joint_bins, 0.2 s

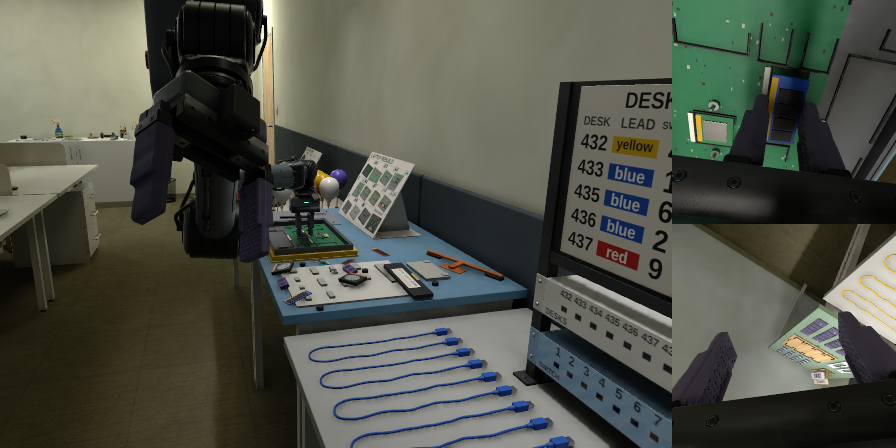R joints -6 6 94 134 4 -98 -44, -14 -706 389, -10 -67 -74, 75 43 -49, 94. L joints -6 -3 33 99 17 -92 40, 318 460 51, 0 0 -100, -100 0 0, 29. Torso joints 624. Base. Camera -19 -1100 490, 27 93 -25, 96 -27 1

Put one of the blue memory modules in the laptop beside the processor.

128 128 128 128 128 128 128 255 129 127 129 123 128 132 127 63 128 128 128 128
